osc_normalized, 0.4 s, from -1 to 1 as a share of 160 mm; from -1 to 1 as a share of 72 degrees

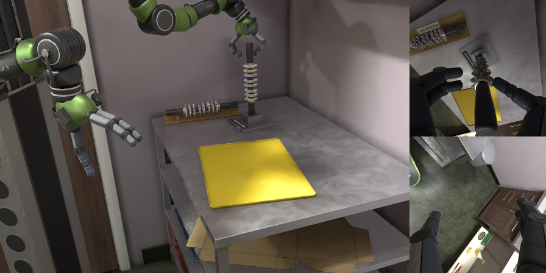R 305 -237 1080, 57 -6 -82, 82 -7 57, 126, tips 0 -75 146, 12 74 147, -12 74 147. L 474 685 1078, 0 0 -100, 100 1 0, 45, tips 0 32 129, 12 -31 131, -12 -31 131. Base. Camera 699 -939 1435, -24 89 -39, 97 22 -7

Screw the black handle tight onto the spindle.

[-0.002, -0.002, 0.000, 0.000, 0.000, 0.000, -1.00, 0.000, 0.000, 0.000, 0.000, 0.000, 0.000, 0.000, 0.000, 0.000, -0.262, -0.051, 0.028, -0.001, -0.001, -0.021, 0.29, 0.000, 0.000, 0.000, 0.000, 0.000, 0.000, 0.000, 0.000, 0.000, 0.000, 0.000, 0.000]
